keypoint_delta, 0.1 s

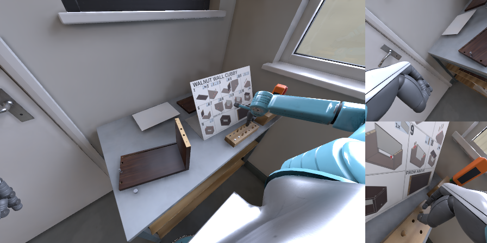R 364 465 485, 0 100 0, 66 0 75, 7, tips 15 31 124, 16 62 125, 6 44 74. L -408 355 74, 0 100 0, 38 0 -93, 0, tips 21 -44 80, 18 -46 124, 6 -43 74. Base. Head -37 43. Camera 1293, 0 68 73, 100 0 0

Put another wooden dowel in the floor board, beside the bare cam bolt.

R500502500498500497503500504t500500500i500501500m500500500 L500500500t501499501i500498501m500500500 B500500500
